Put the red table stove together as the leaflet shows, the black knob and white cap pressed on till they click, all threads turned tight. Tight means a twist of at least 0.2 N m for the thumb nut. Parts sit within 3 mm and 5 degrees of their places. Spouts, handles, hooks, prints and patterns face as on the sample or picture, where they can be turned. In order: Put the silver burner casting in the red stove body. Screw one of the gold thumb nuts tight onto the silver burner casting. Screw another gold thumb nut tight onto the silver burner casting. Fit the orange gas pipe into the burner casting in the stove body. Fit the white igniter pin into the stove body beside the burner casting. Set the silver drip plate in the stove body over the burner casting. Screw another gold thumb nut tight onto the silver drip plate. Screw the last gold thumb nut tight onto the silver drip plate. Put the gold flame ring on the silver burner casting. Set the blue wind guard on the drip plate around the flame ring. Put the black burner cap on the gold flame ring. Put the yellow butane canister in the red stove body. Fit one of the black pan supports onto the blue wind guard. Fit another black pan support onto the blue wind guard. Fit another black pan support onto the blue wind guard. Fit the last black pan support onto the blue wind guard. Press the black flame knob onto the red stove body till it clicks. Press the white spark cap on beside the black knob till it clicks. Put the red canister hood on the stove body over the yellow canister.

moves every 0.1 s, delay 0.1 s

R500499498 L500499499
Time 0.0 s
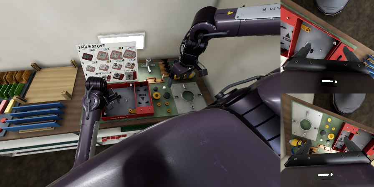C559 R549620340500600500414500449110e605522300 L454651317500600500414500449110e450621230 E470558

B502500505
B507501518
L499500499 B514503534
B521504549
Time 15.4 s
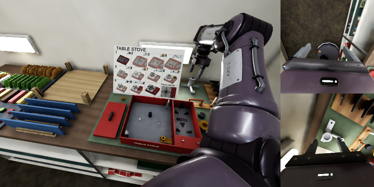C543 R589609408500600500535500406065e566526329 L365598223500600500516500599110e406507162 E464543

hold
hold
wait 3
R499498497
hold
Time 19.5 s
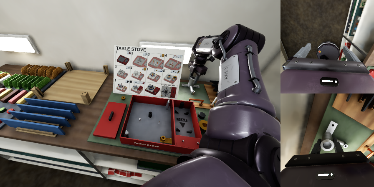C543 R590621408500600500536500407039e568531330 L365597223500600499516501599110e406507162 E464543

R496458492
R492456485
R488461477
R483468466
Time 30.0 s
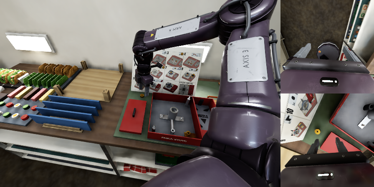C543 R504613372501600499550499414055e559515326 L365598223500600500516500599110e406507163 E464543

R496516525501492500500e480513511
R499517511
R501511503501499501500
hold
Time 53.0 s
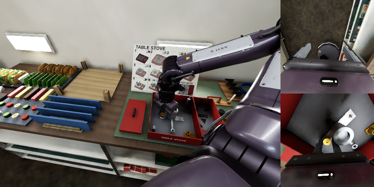C543 R529627339501600499557499418030e587519313 L365598223500600500516500599110e406507163 E464543

R501500499500553500500
R501500499500555500500
R501500499500555500494
R501500499500555499500
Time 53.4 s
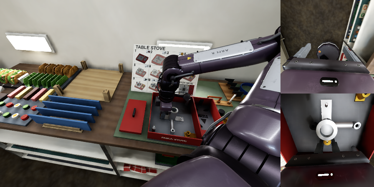C543 R529626339500600499481499402025e590524314 L365598223500600500516500599110e406507163 E464543

R501499499500554499500
R501499498501551500510e502506501
R501499498501531500506
R501499498500505500500
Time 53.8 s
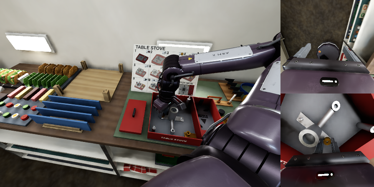C543 R529627339500600500418500442025e592529314 L365598223500600500516500599110e406507163 E464543

R501499498499477500500
R501499499500456500500
R501500500500448500500
R501500499500447500500
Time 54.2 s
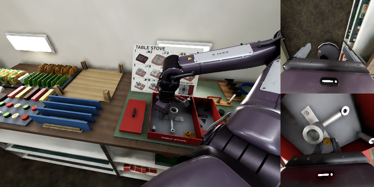C543 R529627339500600499440500420031e591527314 L365598223500600500516500599110e406507163 E464543

R500499499500446501500
R500499499500446501500
R501499500500446500500
R501499500500450500489
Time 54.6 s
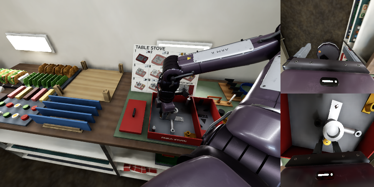C543 R529627339501600499528499404031e589523314 L365598223500600500516500599110e406507163 E464543

R501499500500468500500
R501500499500492500500
R501500499500521500500e501502501
R501500499500544500500
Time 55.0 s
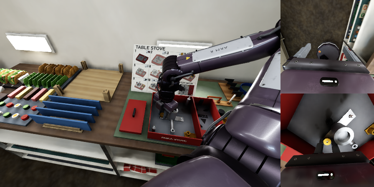C543 R529627339501600499557499418025e587520313 L365598223500600500516500599110e406507163 E464543

R501500499501553500500
R501500499501554500494
R501500499500555500500
R501500499500555500500
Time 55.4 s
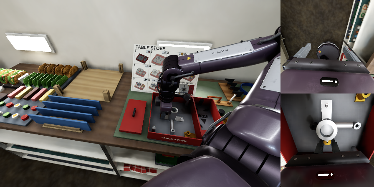C543 R529627339501600499482500402025e590524314 L365598223500600500516500599110e406507163 E464543

R501500499500555500500
R501500499500551499510
R501500499500531499506e499500502
hold
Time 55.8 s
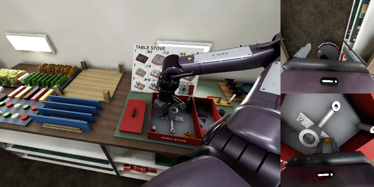C543 R529627340501600499419500442025e592529315 L365598223500600500516500599110e406507163 E464543

hold
R501500498500499500500
hold
hold
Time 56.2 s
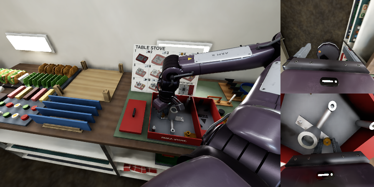C543 R529627339501600499417500444031e592529315 L365598223500600500516500599110e406507163 E464543

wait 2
R501499500500477500500
R501499500500454501500
R500499499500447501500
R500499499500447501500
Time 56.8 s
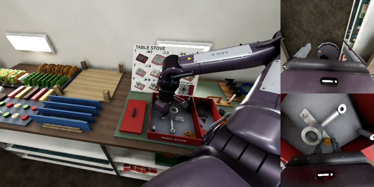C543 R529627339501600499441500420031e591527314 L365598223500600500516500599110e406507163 E464543

R501499499500446500500
R501499500500446500500e491486499
R501500499500447501500
R501500499500450501489
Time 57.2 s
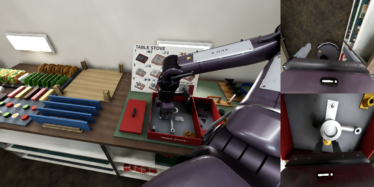C543 R529626339501600499518499402031e589522314 L365598223500600500516500599110e406507163 E464543

R501499499500468500500
R501499500500491500500
R500499500500520500500
R501500499500544500500
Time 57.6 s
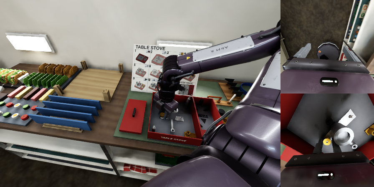C543 R529626339501600499562499421031e587519313 L365598223500600500516500599110e406507163 E464543

R501500499500554500500e504509503
R501500499500555499500
R501500499500555499495
R501500499501555500500
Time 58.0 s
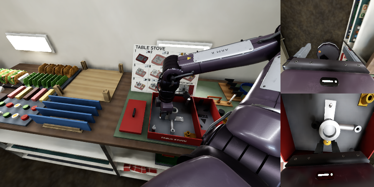C543 R529627339501600499492499400025e589524314 L365598223500600500516500599110e406507163 E464543

R501500499501555500500
R501499499500551500510
R501499499500530500506
R501499499500505500500
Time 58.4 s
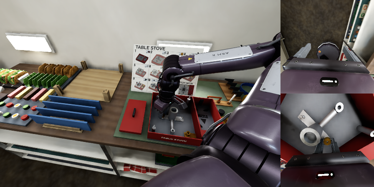C543 R529627339500600499422500438025e592529314 L365598223500600500516500599110e406507163 E464543

R500499499500478500500
R500500499500457500500
R501500499500448500500
R501499499500446501500e493487498
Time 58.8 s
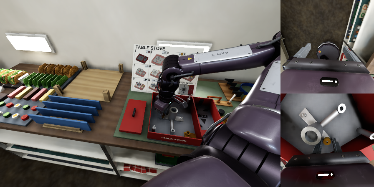C543 R529627339501600499440500420031e591528315 L365598223500600500516500599110e406507163 E464543

R501499499500446501500
R501499499500446500500
R501500499500446500500
R500500500500450500489
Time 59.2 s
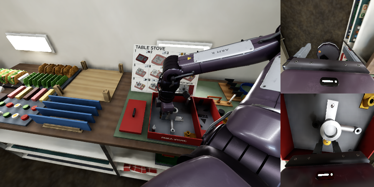C543 R529627339501600499518499402031e589522314 L365598223500600500516500599110e406507163 E464543

R501499500500468500500
R501499499500492500500
R501499499500521500500
R501499499500544500500
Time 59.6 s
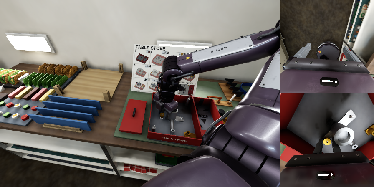C543 R529627339501600500561499421025e587519313 L365598223500600500516500599110e406507163 E464543

R501499499500553500500
R501499499500555500500e504509502
R501499499500555500500
R501499499501555499500
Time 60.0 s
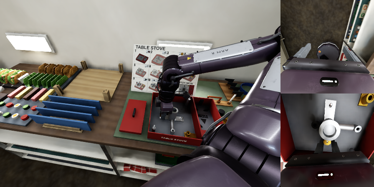C543 R529627339500600499492499400024e590524314 L365598223500600500516500599110e406507163 E464543

R501499499501555499500
R501499499500551500510
R501499498500531500507
R501499498500505500500
